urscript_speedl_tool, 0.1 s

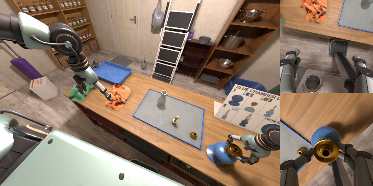R 503 570 93, 0 100 0, 28 0 -96, 52, tips 0 -36 145, 12 33 146, -12 32 146. L -205 334 280, 0 100 0, 94 0 -33, 126, tips 0 75 145, 12 -74 147, -12 -74 147. Base. Camera 738, 0 76 65, 100 0 0

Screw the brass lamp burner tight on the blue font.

speedl(in_tool([0.005, -0.003, -0.019, 0.00, 0.00, -0.06]), a=5) # right
rq_move(179) # right
set_thumb([0.000, -0.101, 0.031]) # right
set_index([0.000, 0.081, 0.020]) # right
set_middle([0.000, 0.076, 0.019]) # right
speedl(in_tool([0.000, 0.000, 0.000, 0.00, 0.00, 0.00]), a=5) # left
rq_move(0) # left
set_thumb([0.000, 0.000, 0.000]) # left
set_index([0.000, 0.000, 0.000]) # left
set_middle([0.000, 0.000, 0.000]) # left
set_base([0.000, 0.000, 0.00])
